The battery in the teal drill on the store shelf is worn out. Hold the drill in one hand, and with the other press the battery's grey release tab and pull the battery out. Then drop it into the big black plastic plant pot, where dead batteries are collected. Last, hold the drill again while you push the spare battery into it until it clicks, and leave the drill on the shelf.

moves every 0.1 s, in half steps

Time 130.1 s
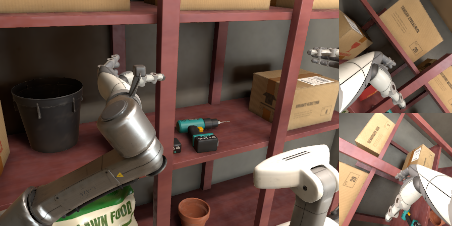C524 R615552494415499553551522583104t509490633i525612635m507613635r489613631e702609438 L483552427546494589589510455103t509510633i525388635m507387635r489387631e425623365

R501498496 L501498496
R496502501497496503500t501503501i500497501m500496500r500496500
R488510508494492508500t501507501i500493501m500493500r500493500
R474520518488484516500t502510500i500490500m500490500r500490500
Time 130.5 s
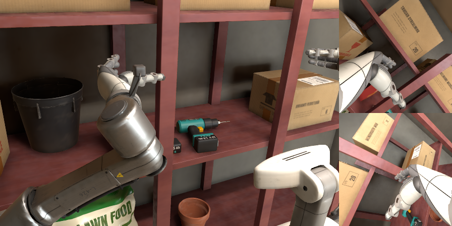C524 R613553495413497550547527584095t509495634i525606636m507607635r489608631e702610439 L483552426546494589589509455103t509510633i525388635m507387635r489387631e425623364

R458528529481476522500t502511500i500490499m500489500r500490500
R450534537475468530500t502509500i500491499m500489500r500489500
R445540541472464535500t501509500i500491500m500489500r500489500
R443542539471464537500t501504500i500494500m500495500r500495500
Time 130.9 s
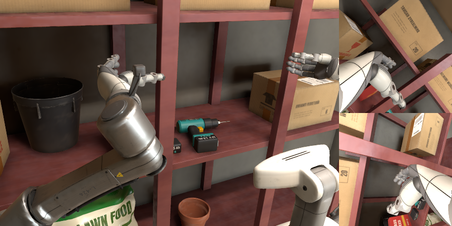C524 R602560503406484531519549585070t511507634i525594635m506593635r489594631e702615446 L483552427546494589589509455103t509510633i525388635m507387635r489387631e425623365

R444542537469466538500t501503500i500495500m500496500r500496500
R449538531467466538500t499500500i500499500m500499500
R451534526468468540500t501513499i500493500m500495499
R458528522466474543500t500501500i500499500m500499500
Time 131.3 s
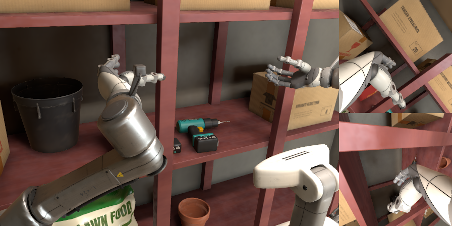C524 R592567509408465516488566574064t512510634i525590635m506591635r489592631e702619450 L483552427546494589589509455103t509510633i525388635m507387635r489387631e425623364

R467524516464478543500t500503500i500498500m500498500
R472522512464480543500t499496500i500503500m500501500
R474520510464482541500m500501500
R478520510461486540500
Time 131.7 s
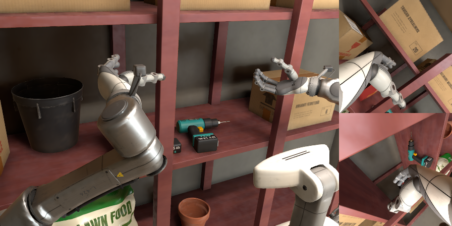C524 R586570513420442515456574551062t512512634i525590635m506590635r489591631e702621452 L483552427546494589589509455103t509510633i525388635m507387635r489387631e425623364

R480518510457488539500
R480518510457488537500
R480518510455488538500
R480522512454490534500
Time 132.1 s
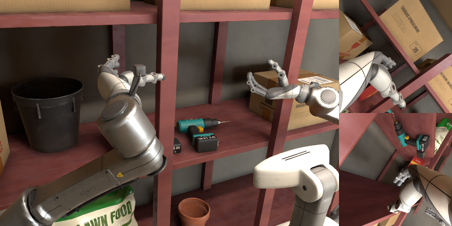C524 R582574517439428533430568520064t512511634i525591635m506591635r489591631e700627458 L483552427546494589589509455103t509510633i525388635m507387635r489387631e425623364

R479522512451492533500
R474524512450494529500
R472526512449494527500
R470530513446494524500
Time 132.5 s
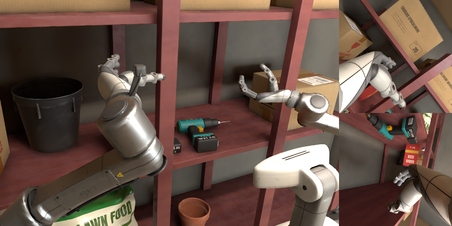C524 R577580522453432556416553493064t512511634i525591635m506591635r489591631e697629463 L483552426546494589589509455103t509510633i525388635m507387635r489387631e425623364

R469534515443494520500
R465538516444496516500
R463542515444498514500
R458544514443498510500
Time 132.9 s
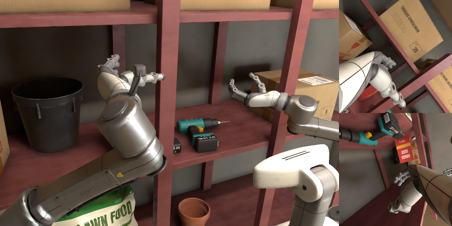C524 R569589527458455579410535473064t512511634i525591635m506591635r489591631e693625468 L483552427546494589589509455103t509510633i525388635m507387635r489387631e425623364

R456546514440498509500
R454548513441500504500
R454548513440502500500
R453548511439502499500
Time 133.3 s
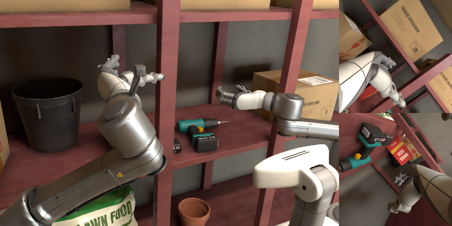C524 R561600531459485590409519462064t512511634i525591635m506591635r489592631e686620473 L483552427546494589589509455103t509510633i525388635m507387635r489387631e425623364

R455546509441504496500
R459542508442506494500
R460540505441508492500
R461536503441508492500
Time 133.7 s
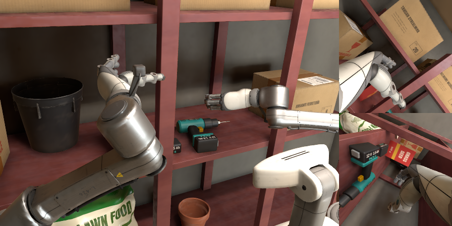C524 R551611533463526589408505461064t512511634i525591635m506591635r489591631e676613478 L483552427546494589589509455103t509510633i525388635m507387635r489387631e425623364

R463532500441508490500
R466524497441508490500
R469518492440510488500
R471510487442510487500
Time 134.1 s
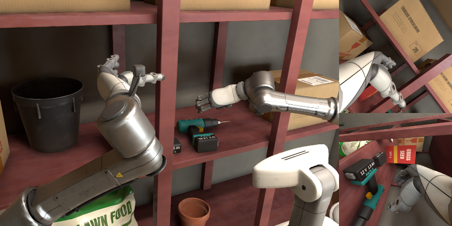C524 R543620533473567569405495468064t512511634i525591635m506591635r489591631e664606483 L483552427546494589589509455103t509510633i525388635m507387635r489387631e425623364

R475504484442510487500e432472517
R477502484442510487500e432476515
R479506483442510487500e430484518
R480522487447510488500e435496521
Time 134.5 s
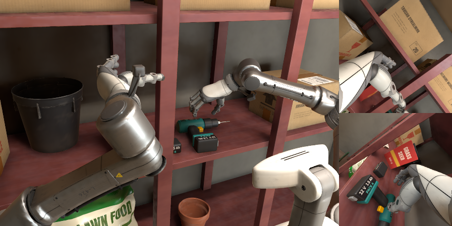C524 R538622528484592537403492477064t512511634i525591635m506591635r489591631e650601486 L482552426546494589589509455103t509510633i525388635m507387635r489387631e425623364

R479544493451508489500
R484554501464506491500
R490548503482504497500
R499530502496502499500
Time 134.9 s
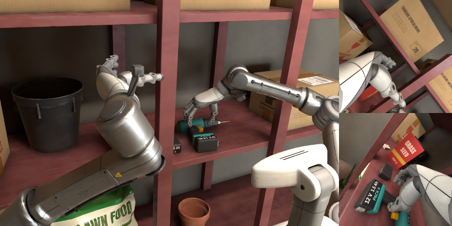C524 R535633528489598517402492483064t512511634i525591635m506591635r489592631e642604490 L482552427546494589589509455103t509510633i525388635m507387635r489387631e425623364

hold
hold
hold
hold
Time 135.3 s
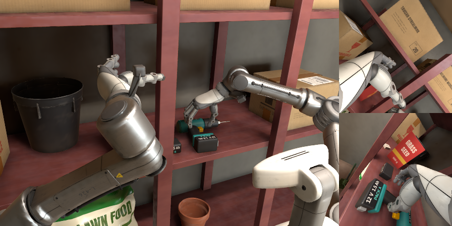C524 R535633528489598517402492483064t512511634i525591635m506591635r489592631e642604491 L483552426546494589589509455103t509510633i525388635m507387635r489387631e425623364

hold
hold
hold
R505498496
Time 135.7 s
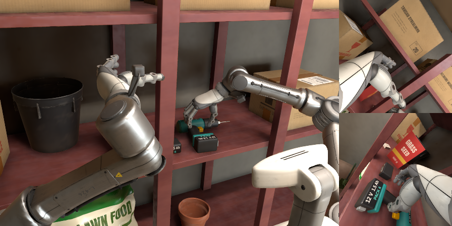C524 R535633528490598517402492483064t512511634i525591635m506591635r489592631e642604491 L482552427546494589589509455103t509510633i525388635m507387635r489387631e425623364

hold
hold
hold
R499510502
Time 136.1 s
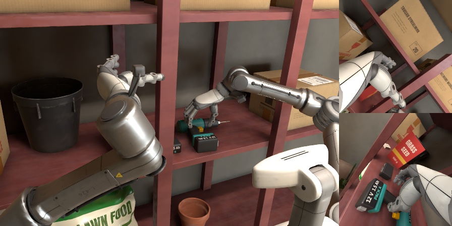C524 R535633528489598517402492483064t512511634i525591635m506591635r489592631e643604491 L483552426546494589589509455103t509510633i525388635m507387635r489387631e425623364

R496522507
R494540510
R494552510e494518510
R498554507e498518509
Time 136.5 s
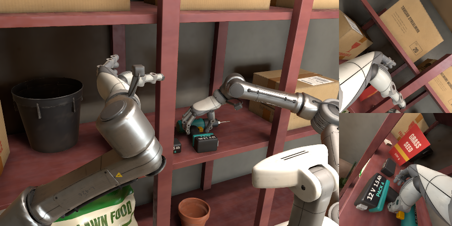C524 R534643530490598517402493483064t512511634i525591635m506591635r489592631e642607492 L482552427546494589589509455103t509510633i525388635m507387635r489387631e425623364

R499546502e500518508
R500536500e498518509
R501528498e498514507
R501514498e497506503
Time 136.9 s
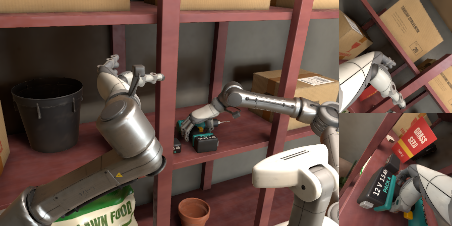C524 R533650531490598517402493483064t512511634i525591635m506591635r489592631e643610494 L483552426546494589589509455103t509510633i525388635m507387635r489387631e425623364

hold
hold
R503498497
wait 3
R503498497
hold
R503496497
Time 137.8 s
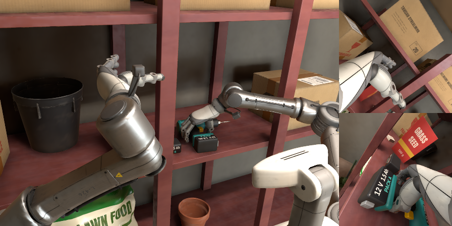C524 R533650531490598517402493483064t512511634i525591635m506591635r489592631e643610493 L482552426546494589589509455103t509510633i525388635m507387635r489387631e425623364

hold
hold
Rt501504500i500496500m500497500r500497500
Rt501505500i500495500m500495500r500495500
Rt501505500i500495500r500495500
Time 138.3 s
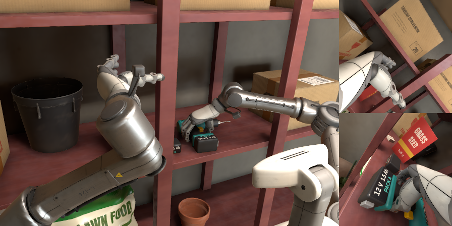C524 R533650531489598517402492483058t513514634i525588635m506588635r489589631e643610493 L483552426546494589589509455103t509510633i525388635m507387635r489387631e425623364

Rt501504500i500495500m500495500r500495500
Rt501504500i500495500m500495500r500495500
Rt501504500i500495500m500495500r500495500
Rt501504500i500495500m500495500r500495500
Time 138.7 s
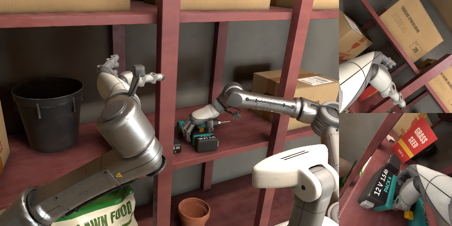C524 R533650531489598517402492483048t513518634i525582635m506583635r489583631e643610493 L483552426546494589589509455103t509510633i525388635m507387635r489387631e425623364

Ri500495500m500495500r500495500
Rt501503500i500495500m500495500r500495500
Rt500503500i500495500m500495500r500495500
Rt500499500i500501500m500501500r500495500
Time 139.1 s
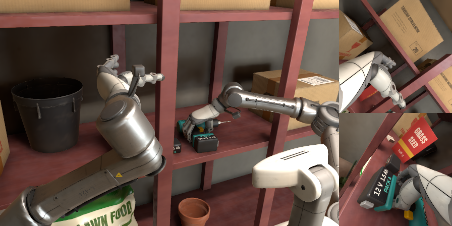C524 R533650531489598517402492483040t514521634i525577636m506577635r489577632e643610493 L482552426546494589589509455103t509510633i525388635m507387635r489387631e425623364

Rt501518497i499490498m500496499r500497499
Rt504538488i498480494m500490497r500495499
Rt506551478i498471490m500485495r500491498
R503494497498502501500t506549478r500491498 L506496500498502501500
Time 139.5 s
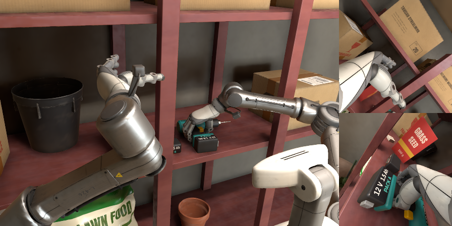C524 R533650531490598517402493483036t514524634i525576635m507576635r489576632e643610493 L483552426546494589589509455103t509510633i525388635m507387635r489387631e425623364

R503484497t506550478i497469489m499483494r500490497 L513490502492504502500
R503470497t506549478 L524482506485504504500
R505456496501502502500t506550477 L536476510479506506500
R510442493499504504500t507551476i496472489r500492498 L554472520475510507500
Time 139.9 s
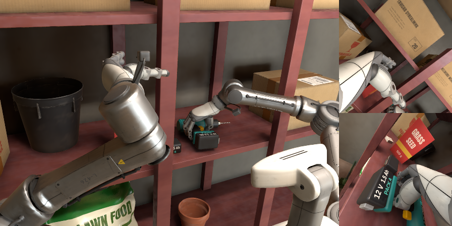C524 R533647531490598516402492484035t514523634i526574635m506575635r489575631e643609493 L485550428548502588587507452103t509510633i525388635m507387635r489387631e427615366

R516428489497510505500t507552476 L576472533470510511500
R523416485499514504500t507552475e512468482 L594480544468508513500e552410558
R529424484500518506500t507552476e521468478 L602492550475506515500e554420551
R531438483498520507500t507552475r500492498e527476478 L598506553483504515500e551440556
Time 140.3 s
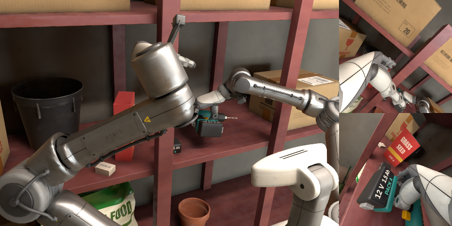C524 R537633529486598513401487494035t514523634i526574635m506575635r489575631e647604489 L504547438552527581583503445103t509510633i525388635m507387635r489387631e438597376

R530452481496522507500t507552475e532484481 L594518554490500515500e548452551
R528460482496524507500t507552475e536484479 L589526558496500516500e544460544
R530468481496524507500t507552476e539486476 L587530556500500515500e545468550
R531466479496526509500t507552475e540488474 L584534555500500515500
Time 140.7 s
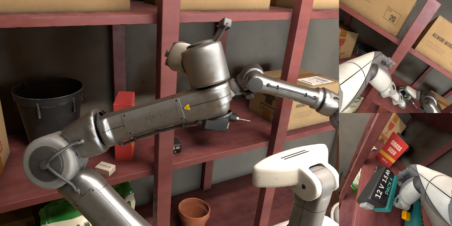C524 R542626526482598510402481510035t514523634i526574635m506574635r489574631e655601484 L521551449549536579583509445103t509510633i525388635m507387635r489387631e449587386

R535462478496528509500t507552475e542490473 L586536553500500515500
R541458476496530509500t507552475e546488470 L584538553503502518500
R544452473494532510500t507552475e548488465 L582540556504506520500
R551444467493536512500t507552475e551492461 L572542550504514522500
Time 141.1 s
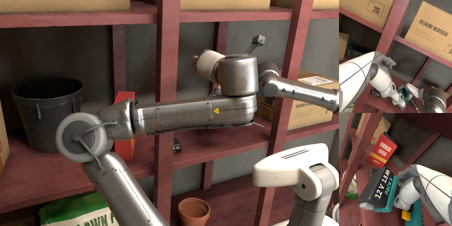C524 R551619521475596510410473534035t514523634i526574635m506574635r489574631e666599477 L541560463544542579580522444103t509510633i525388635m507387635r489387631e460583399

R556432463492540515500t507552475e554494457 L556540542507524523500
R560424462490544517500t507552475e556496455 L540540537506528521500
R559424460491544519500t507552475e552500456 L529538535505524517500e494550554
R560430462493542519500t507552475e547506460 L527538538503518512500
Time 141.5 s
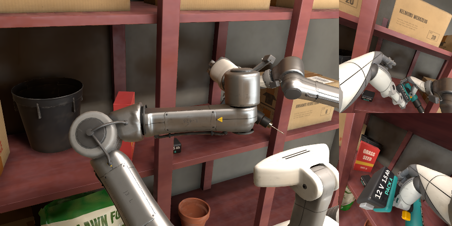C524 R561607516465593511427466558035t514522634i526574635m506574635r489574631e679599467 L551568471549547573567534434103t509510633i525388635m507387635r489387631e462589409

R559438467494540516500t507552475e540506466 L533536543504512505500
R551448473494532514500t507552476m500486495e528502473 L531530537503508503500
R537462477496524509500t507552476 L522520527
R520476484499514502500t507552476 L510510512
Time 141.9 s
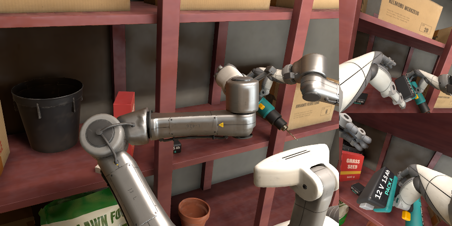C524 R573595510455588517452460578035t514522634i526574635m507574635r489574631e686601460 L559576481553548570559539429103t509510633i525388635m507387635r489387631e465594417

Rt507552475 L500504500
Rt507552475
Rt507552475
Rt507552475
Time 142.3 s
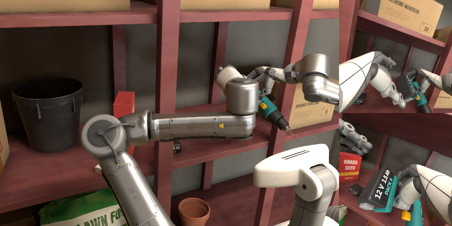C524 R574595509455587518454460579035t514522634i526574635m507574635r489574631e687601460 L558577481553548570559538429103t509510633i525388635m507387635r489387631e465595418

R503492495499500496500t507552475
Rt507552475
Rt507552475 L502496491
Rt507552475 L499496488
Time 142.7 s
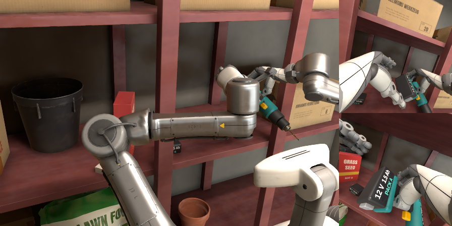C524 R574595509455588517454461579035t514522634i526574635m507574635r489574631e686601460 L559577482553548570559538429103t509510633i525388635m507387635r489387631e465594418

Rt507552475
Rt507552475m499486494
Rt507552475
Rt507552475
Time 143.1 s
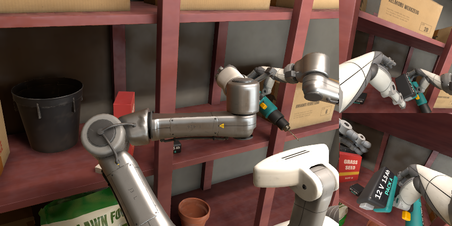C524 R574595509455588517454461579035t514522634i526574635m507574635r489574631e686601460 L559577481553548570559538429103t509510633i525388635m507387635r489387631e465594418

Rt507553475 L501500498
Rt507553475 L507506502502502501500
Rt507553475 L514516513505504503500
Rt507553475 L522528527505506505500
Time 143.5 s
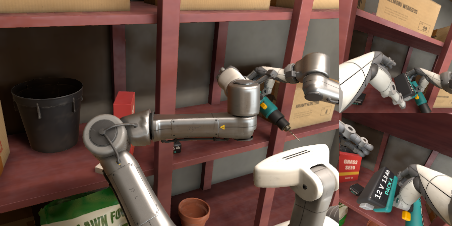C524 R574595509455588517454461579035t514522634i526574635m506574635r489574631e686601460 L561578483553547570558540429103t509510633i525388635m507387635r489387631e466596420

Rt507553475 L529534537505506505500
Rt507553475 L532532539
R500492494t507553475 L528524532502500499500
Rt507553475 L521516521
